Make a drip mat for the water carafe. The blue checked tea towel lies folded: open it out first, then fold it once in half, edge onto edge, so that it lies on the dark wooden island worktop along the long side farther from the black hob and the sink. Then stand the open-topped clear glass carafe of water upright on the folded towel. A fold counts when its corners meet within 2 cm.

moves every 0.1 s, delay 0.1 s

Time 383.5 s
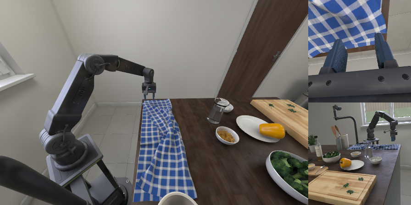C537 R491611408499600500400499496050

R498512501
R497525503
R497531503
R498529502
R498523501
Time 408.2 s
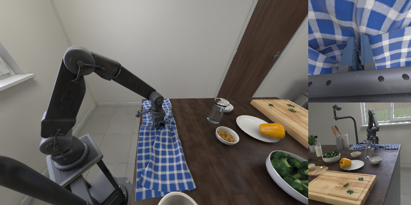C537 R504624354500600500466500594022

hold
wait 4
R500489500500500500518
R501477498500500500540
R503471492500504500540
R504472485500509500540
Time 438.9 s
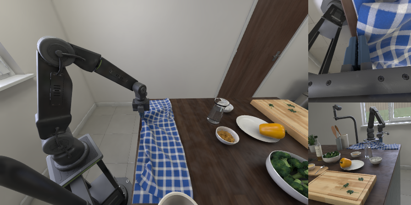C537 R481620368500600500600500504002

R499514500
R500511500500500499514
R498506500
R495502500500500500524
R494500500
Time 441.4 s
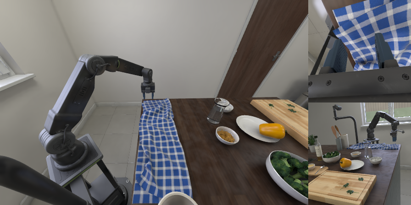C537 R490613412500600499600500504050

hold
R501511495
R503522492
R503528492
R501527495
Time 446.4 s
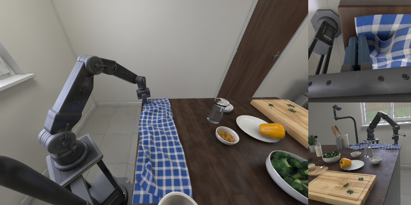C537 R482627415509600502597491524002

R501500500
R500497500
R500494501
R500491502
R500492502
R500495501
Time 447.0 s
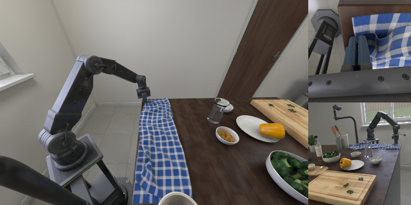C537 R482624415509600502597491524002

R500498501
hold
hold
R503501506499505504500
R506502511499510507500
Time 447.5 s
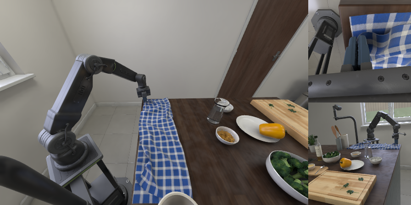C537 R483623417506600501598494520002

R507503512498513509500
R507504511499512508500
R505507508500508505500
R502509504500503502512
R499506501
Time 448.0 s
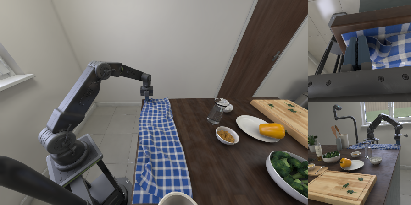C537 R485626421496600500600504506002

R497502500500500500523
R495501500
R494501500500500500530
R493501500
R493501499
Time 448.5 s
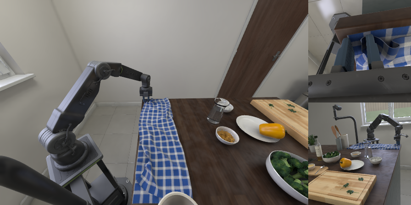C537 R483626421497600500600503506033

R495501499
R496500499
R497496500
R499490500
R500478500
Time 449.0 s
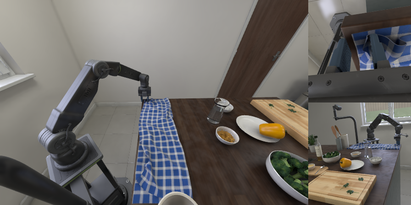C537 R481625421497600500600503506036

R500470500
R500477500
hold
hold
hold
R496507502500500498508
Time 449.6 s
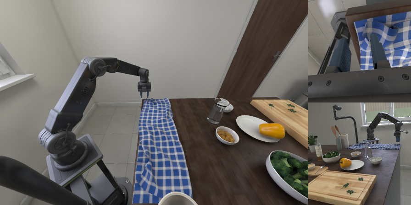C537 R481616421497600500600503506036

R492514503500500496500
R493516503
R496514501
R496511500
R494509499
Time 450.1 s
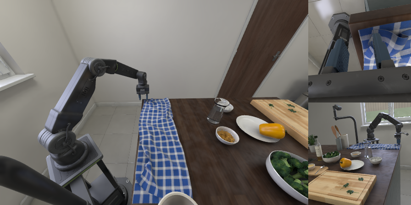C537 R478623422500600500600500506044

R494508500
R495507500
R497507500
R498506500
hold
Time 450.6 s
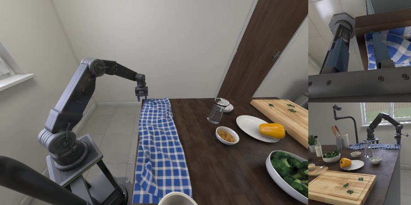C537 R476627422500600500600500506044

R500501500
R500496500
R500489500
R504477500
R507471500
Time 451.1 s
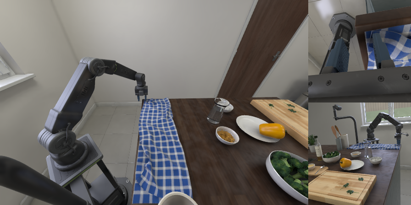C537 R477622422500600500600500506044

R506479500
R502492500
hold
hold
R505508503500501500482
R510516505
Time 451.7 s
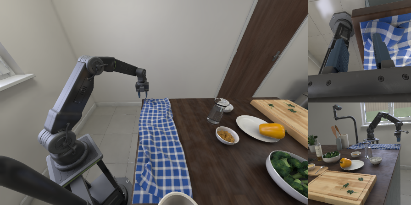C537 R478617422500600500600500506044

R509520504500501500500
R506518502
R503515502
R501511501
R500506500
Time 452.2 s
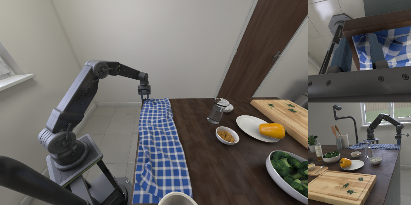C537 R482626423500600500600500505026

hold
hold
R500500500500501500490
hold
R501500500500500500500
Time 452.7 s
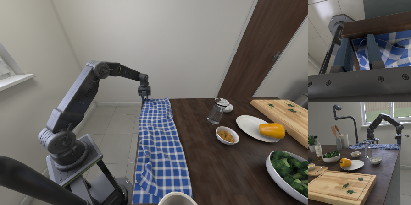C537 R482627423500600500600500504026

hold
hold
hold
R500500500500500500492
R502500500500500500492
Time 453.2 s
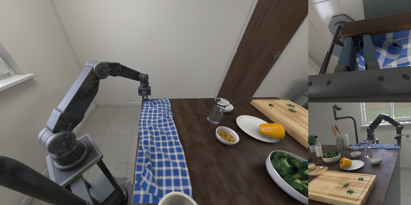C537 R482626423500600500600500504012

R504500500
R505500500500500500495
R505500500
R504500500
R503500500
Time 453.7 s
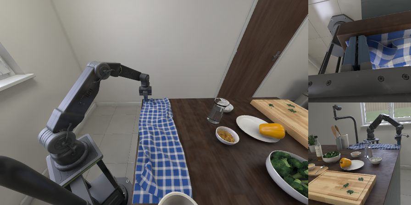C537 R484626423500600500600500504002

hold
R500500500
R496498500
R492497499
R490498499
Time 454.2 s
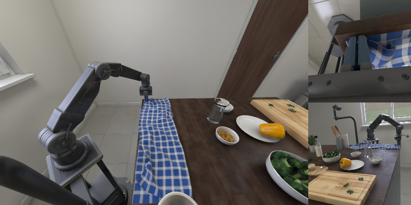C537 R483626423500600500600500504002

R491501499
R494502499
hold
R500500500
hold
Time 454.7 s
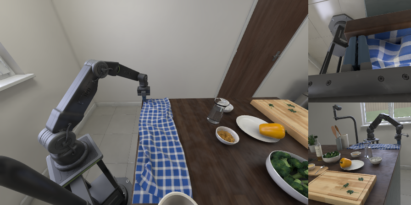C537 R480626423500600500600500504002

hold
R500501500
R500502501500500500514
R499502501
R497501500500500500528
R494501500
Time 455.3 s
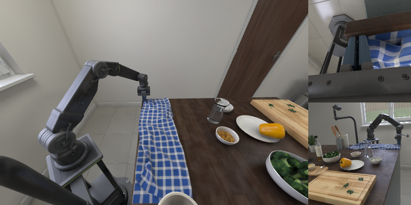C537 R480627423500600500600500504013

R493501500
R493501500
R495500500
R497497500
R498494500
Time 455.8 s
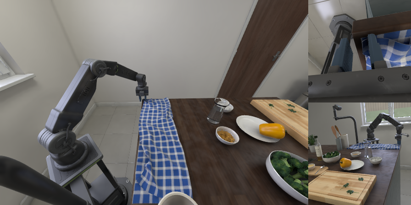C537 R477626423500600500600500504030

R496495500
R494499500
R494504500
R496506500
R498505499
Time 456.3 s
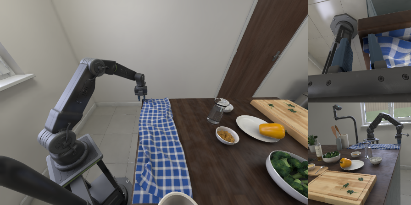C537 R475626423500600500600500504030

R499501500
R499496500
R501489500500500500514
R509477500
R515471500
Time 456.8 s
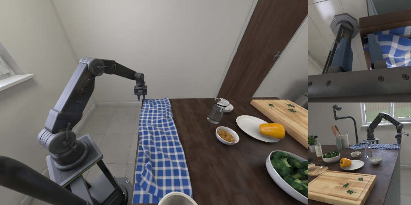C537 R477620423500600500600500504030

R512479500
hold
R500499500
hold
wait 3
R504497487500501500496
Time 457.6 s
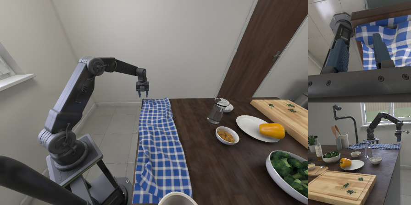C537 R479616423500600500600500504044

R509493472
R513490460500502500500
R514489453500502500500
R514489449500503500500
R512490448500503500500
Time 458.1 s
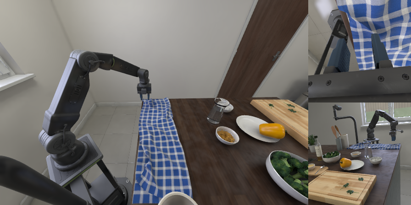C537 R485612403500600500600500500040

R511492447499504500500
R510494447499506500500
R508496447500507500500
R506497446500508500500
R506498446499508500500
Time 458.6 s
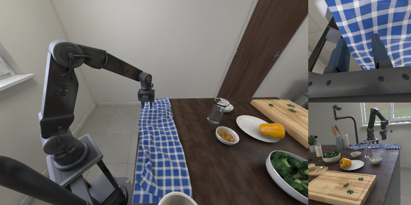C537 R490609375500600500599500490040

R506498446499507500500
R505499446500507500500
R504500446500507500500
R503501446499508500500
R502501446499509500500
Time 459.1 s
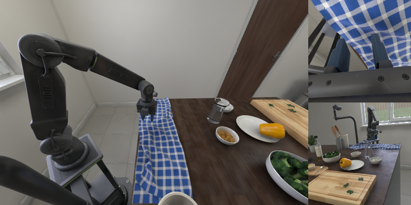C537 R493608346500600500597500476040

R501502446499509500500
R500502446500509500500
R499503446500510500500
R498504446499510500500
R498505448499510500500
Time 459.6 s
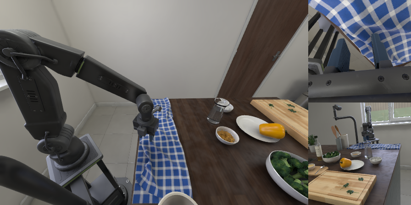C537 R493610318500600500592500460040

R498504451499509500500
R498503458500508500500
R499503464500507500500
R499503472499505500500
R500502480499504500500
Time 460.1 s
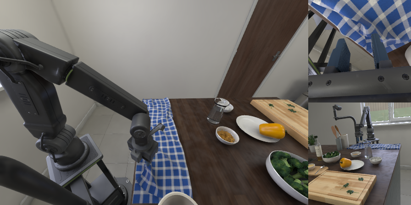C537 R492612297500600500585500448040

R500501489
hold
hold
hold
R497507495500500500492
R494516489500501500500
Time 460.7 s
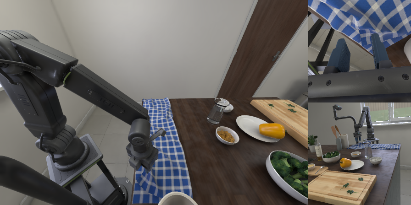C537 R491613293500600500584500446040

R492522485
R492523485500501500500
R494522490
R497519495
R499515498
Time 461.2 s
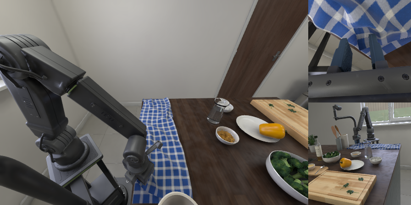C537 R488624287500600500583500445032

R500510499
R500505500
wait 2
R500501500500500500491
hold
R501500500
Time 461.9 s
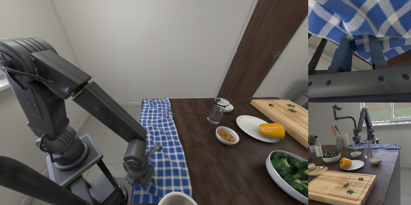C537 R488627287500600500583500445032

hold
hold
R500501500
R500501500500500500490
R501501499
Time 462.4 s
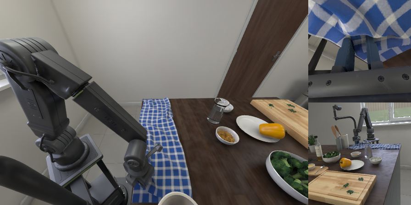C537 R489627287500600500583500445015

R503500498500500500493
R505501497500500500493
R505502497
R504503497
R504503497
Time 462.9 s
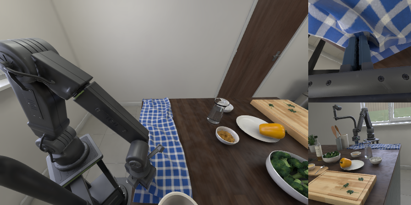C537 R490627286500600500583500445004

R503501498500500500495
hold
hold
R501500500
R501498500
R500495499
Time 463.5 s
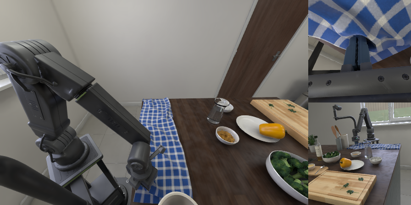C537 R491626285500600500583500445002

R498491497
R498490495
R498493497
R499498499
hold
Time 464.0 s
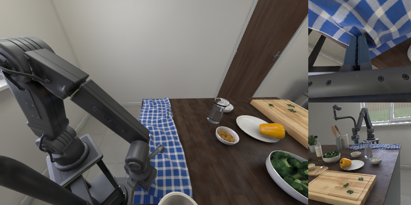C537 R491623284500600500583500445002

hold
hold
R498497496498493501500
R495495493497486502500
R493494491496482502500
R493495491495482502500
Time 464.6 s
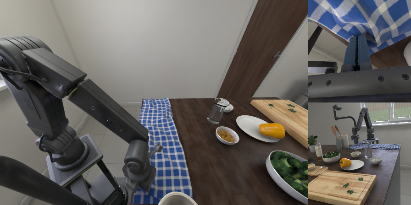C537 R489621281499600496591499459002

R494496491495482502500
R495498491495481502500
R495501490494481501500
R495505490493483501500
R495507491493485501500
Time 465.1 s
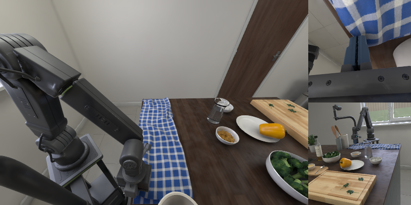C537 R486621276499599485600499491002

R496508492494486501500
R498505495496491500500
hold
hold
hold
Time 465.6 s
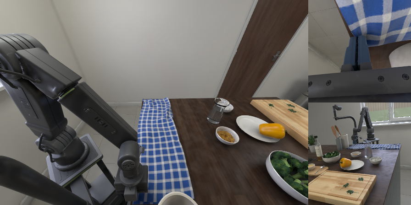C537 R485623274501598479600500504002

R500503498507500500500
R500505496512500501500
R500507496510500500500
R500508498505500500512
R499506499
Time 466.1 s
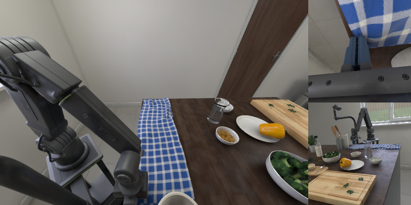C537 R485626273501600492600500504002

R498502500500500500524
R495501500
R494501500
R494501500
R495500500
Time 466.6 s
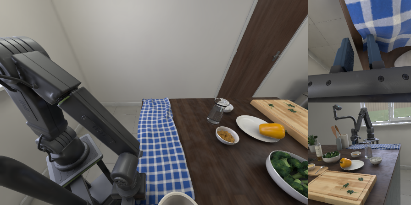C537 R483626273501600492600499504026

R497497500
R498494500
R497495500
R495499500
R494504500
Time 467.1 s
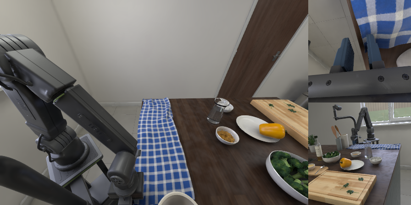C537 R481625273501600492600500504026

R496507499
R498506499
R499501500
R499495500
R500489500500500500514
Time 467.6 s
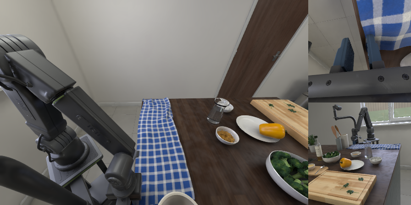C537 R480626273501600492600500504026

R502483500
R504480502500500500524
R507479510502500501500
R510481519504500501500
R511487523504500500500
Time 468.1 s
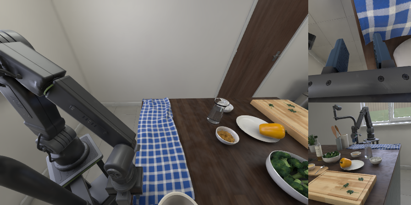C537 R483616277500600494600500504050

R510492523504500500500
R508495519504500500500
R506497514503500500500
R503499508
hold
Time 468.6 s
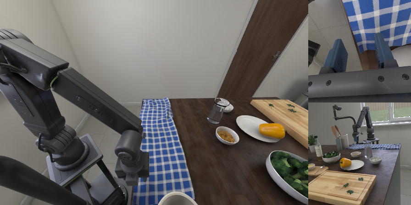C537 R486613285500600500600500504050

hold
hold
R498504490498500500463
R496508480495500500500
R494510473493500500500
R493510471492500500500
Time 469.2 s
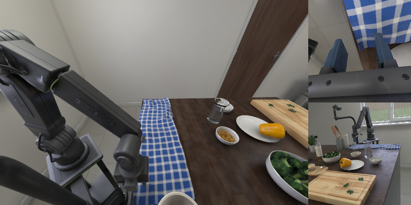C537 R485616279500600494600500504040

R493510473492500500500
R494509478493500500500
R496509486495500500500
R498510492
R497513495
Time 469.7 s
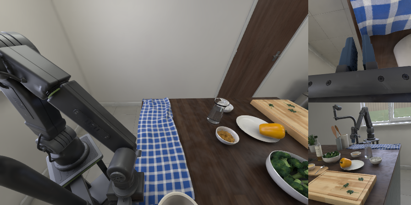C537 R483621269501599484600500504013

R496514495
R497512497
R498509499
R499505499
R500501500
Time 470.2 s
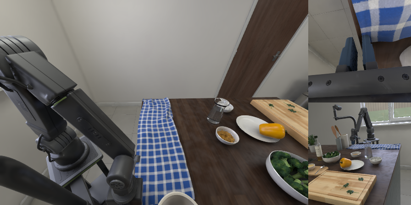C537 R481626267501599484600500504013

R500496500500500500500
R500489501500500500527
R500482504
R501479511501500500540
R504480521504500500540
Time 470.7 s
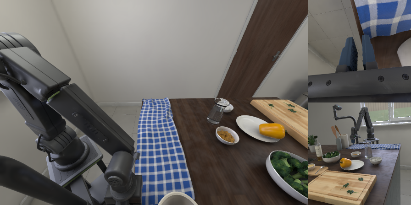C537 R481619270501599485600500504015

R508483530507500500540
R510487532508500500540
R510491530508500500500
R508495524507500501500
R506496518505500501500
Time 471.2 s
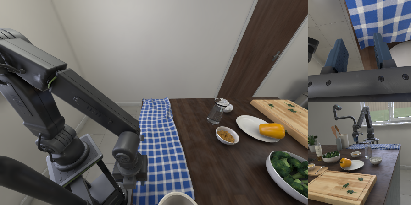C537 R486613284500600497600500504056

R503498510503500500500
hold
hold
hold
R515496503500494496534
R531492506499487492500
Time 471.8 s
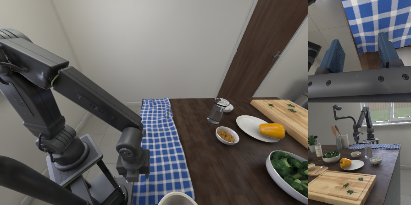C537 R488612287502600500600498507060

R545490510498481489500
R551489513497479487500
R555488517496477485500
R555487519495477485500
R554486522495477485500
